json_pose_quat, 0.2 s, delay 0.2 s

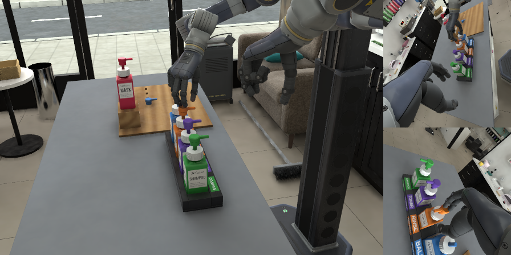R 449 82 199, 5 5 -100, 73 68 7, 38, tips 15 19 125, 24 73 124, 6 72 123, -10 41 66, -21 39 60. L 377 446 353, 1 0 -100, -49 87 0, 54, tips 16 -12 125, 24 -82 126, 6 -81 125, -10 -40 66, -22 -39 60. Base. Camera 683 1043 627, -22 -86 -46, -96 26 -3
{"right": {"position": [0.449, 0.082, 0.199], "rotation": [0.015, 0.399, 0.916, 0.031], "gripper": 0.038, "thumb": [0.015, 0.019, 0.125], "index": [0.024, 0.073, 0.124], "middle": [0.006, 0.072, 0.123], "ring": [-0.010, 0.041, 0.066], "little": [-0.021, 0.039, 0.060]}, "left": {"position": [0.377, 0.446, 0.353], "rotation": [0.003, -0.252, 0.968, -0.001], "gripper": 0.054, "thumb": [0.016, -0.012, 0.125], "index": [0.024, -0.082, 0.126], "middle": [0.006, -0.081, 0.125], "ring": [-0.010, -0.040, 0.066], "little": [-0.022, -0.039, 0.060]}, "base": [0.000, 0.000, 0.000]}

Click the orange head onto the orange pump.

{"right": {"position": [0.447, 0.077, 0.202], "rotation": [0.001, 0.400, 0.916, -0.001], "gripper": 0.054, "thumb": [0.015, 0.015, 0.125], "index": [0.023, 0.083, 0.126], "middle": [0.007, 0.085, 0.128], "ring": [-0.010, 0.041, 0.065]}, "left": {"position": [0.381, 0.446, 0.352], "rotation": [0.002, -0.252, 0.968, -0.001], "thumb": [0.015, -0.012, 0.125], "middle": [0.005, -0.081, 0.125], "little": [-0.021, -0.039, 0.060]}}
